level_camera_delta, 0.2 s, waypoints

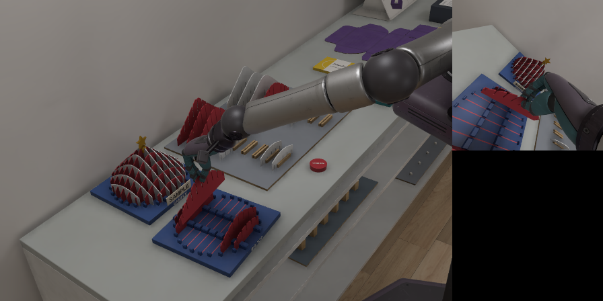R -127 844 1101, -2 99 10, -83 -8 55, 0, tips 15 39 125, 24 52 126, 6 53 126, -10 41 61, -22 40 55. Base. Camera 997, -4 57 82, 100 7 0

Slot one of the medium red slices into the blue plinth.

R497525495500500501500t501506498i499497499m500497499r500499500l500500500 B500500500
